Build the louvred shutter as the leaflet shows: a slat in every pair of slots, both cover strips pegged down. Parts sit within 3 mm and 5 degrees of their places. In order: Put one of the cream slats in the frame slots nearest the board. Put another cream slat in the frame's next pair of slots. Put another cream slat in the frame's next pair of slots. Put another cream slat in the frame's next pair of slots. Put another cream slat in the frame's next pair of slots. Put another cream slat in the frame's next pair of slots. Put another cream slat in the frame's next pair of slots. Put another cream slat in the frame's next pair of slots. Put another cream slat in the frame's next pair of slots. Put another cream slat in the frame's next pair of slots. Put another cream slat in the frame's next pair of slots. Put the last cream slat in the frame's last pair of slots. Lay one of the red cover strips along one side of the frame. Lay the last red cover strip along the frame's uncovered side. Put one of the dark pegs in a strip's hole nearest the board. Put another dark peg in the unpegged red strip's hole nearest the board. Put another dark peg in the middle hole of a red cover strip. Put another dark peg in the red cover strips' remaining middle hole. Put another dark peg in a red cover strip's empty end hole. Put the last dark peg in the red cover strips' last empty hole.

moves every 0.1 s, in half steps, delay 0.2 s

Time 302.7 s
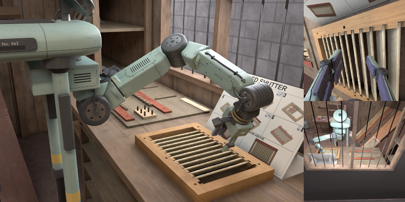C519 R566613482486582555520557420052e524544526

R501498629485532499500
R499496631486534501500
R497496632486534501500e397516606
R497496632486534503500e394522594
R498496628486534503500e399530578
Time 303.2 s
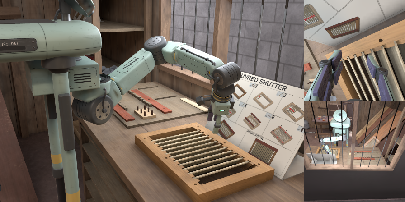C519 R566612516503590544494544410052e503551560

R499496630484534504500e401536570
R499496630485534505500e409538558
R498498628487534505500e422540544
R498498628487534505500e434540535
R497498630487534507500e447536527
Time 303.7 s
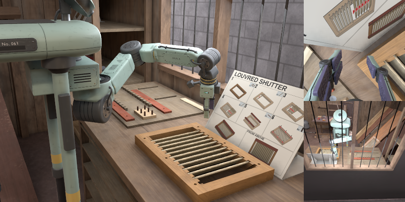C519 R565611549511595529465531411052e478560577

R497496630488534509500e461526517
R496496628490534509500e476516510
R498496628490534509500e493514506
R497496630490534510500e511514502
R497498630492534510500e528514498
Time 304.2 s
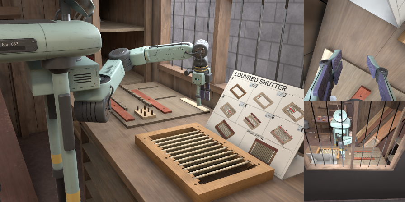C519 R565610583511599513438517423052e470567582

R498500626492534510500e547510491
R499502621492534512500e568508483
R500510607494530512500e577506476
R501518584498524509500
R500524553501516506500
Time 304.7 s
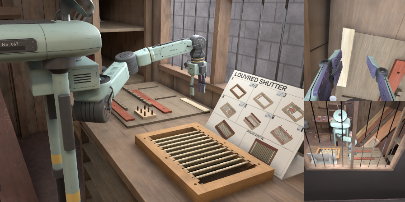C519 R563610616503600501417503444052e483570579

R502524526
R502516510502502502500
hold
hold
hold
